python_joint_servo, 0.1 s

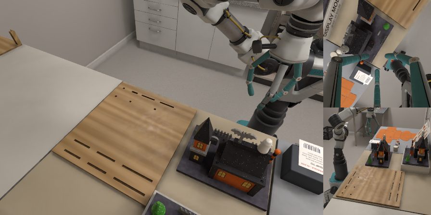R joints 6 126 40 104 -47 104 49, 408 -275 265, 0 0 -100, -97 23 0, 52, tips 0 -32 199, 28 16 199, -28 16 200. Torso joints 169. Base. Camera 855 -478 651, -66 -14 -74, -22 98 1
arm.servo_j([0.106, 2.194, 0.698, 1.823, -0.825, 1.821, 0.851])
arm.gripper.move(0.052)
arm.move_thumb(0.000, -0.032, 0.199)
arm.move_index(0.028, 0.016, 0.199)
arm.move_middle(-0.028, 0.016, 0.200)
torso.move(0.169)
base.move(0.000, 0.000, 0.000)

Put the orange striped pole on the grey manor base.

arm.servo_j([0.227, 2.172, 0.622, 1.777, -0.815, 1.912, 0.776])
arm.move_middle(-0.028, 0.016, 0.199)
